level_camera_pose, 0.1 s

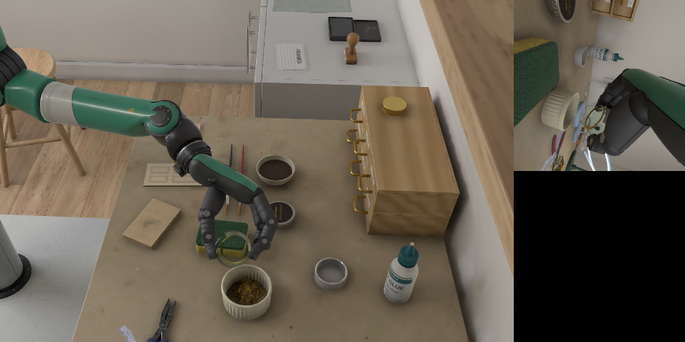R -37 755 578, 1 38 -93, 100 -3 0, 50, tips 22 21 153, 30 89 155, 6 94 155. Camera 869, 0 70 71, 100 0 0
R491689395501538407600497500050t500500500i500500500m500500500

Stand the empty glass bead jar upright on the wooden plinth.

R489689397500552414600493496035t502532493i499480494m500489497
